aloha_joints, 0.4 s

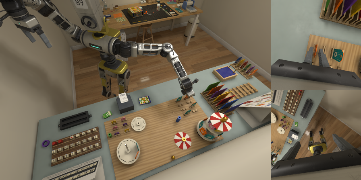R joints 153 2 -127 48 -25 115 -141, 398 -67 566, 0 0 -100, 0 -100 0, 110. L joints 96 123 -113 75 -114 73 96, 12 758 74, -30 29 -91, 70 71 0, 20. Torso joints 471. Base. Camera 682 620 921, -51 -27 -82, -44 90 -2
[1.669, 2.148, -1.968, 1.310, -1.995, 1.269, 1.668, 0.18, 2.678, 0.042, -2.213, 0.837, -0.432, 2.004, -2.466, 1.00, 0.471, 0.000, 0.000, 0.000]

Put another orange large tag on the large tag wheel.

[1.669, 2.148, -1.968, 1.310, -1.995, 1.268, 1.668, 0.00, 2.678, 0.042, -2.213, 0.837, -0.432, 2.004, -2.466, 1.00, 0.471, 0.000, 0.000, 0.000]
